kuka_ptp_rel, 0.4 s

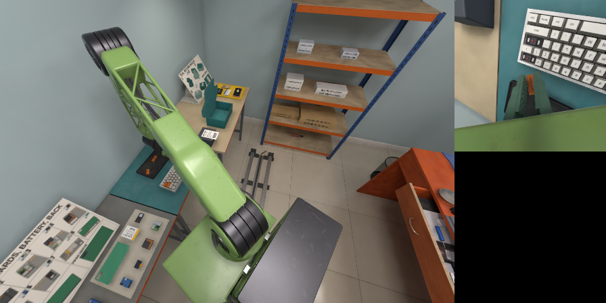R joints 8 61 120 75 -26 -130, 717 -201 69, 2 -44 -90, -73 61 -31, 14. Torso joints 877. Base. Camera -12 137 992, 40 -48 -78, -77 -64 0

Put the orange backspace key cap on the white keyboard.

PTP_REL {A1 -0.76, A2 2.27, A3 2.91, A4 -11.47, A5 -14.93, A6 -21.08}
GRIP(9.0)
